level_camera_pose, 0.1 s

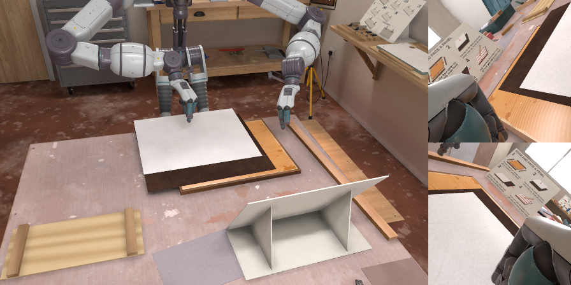R -99 833 1367, -3 98 -19, 54 -14 -83, 0, tips 29 55 100, 26 60 154, 9 55 93. L 314 830 1318, 9 98 -16, 28 13 95, 0, tips 30 -54 100, 26 -59 153, 8 -54 93. Base. Camera 1678, 1 57 82, 100 -2 0
R475708592497598481554486417000t500500500i500500500m500500500 L578707580509598484528513595000t500500500i500500500m500500500 B500500500

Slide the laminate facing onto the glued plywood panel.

Ri500499500 Lt500499500i500499500 B484469500
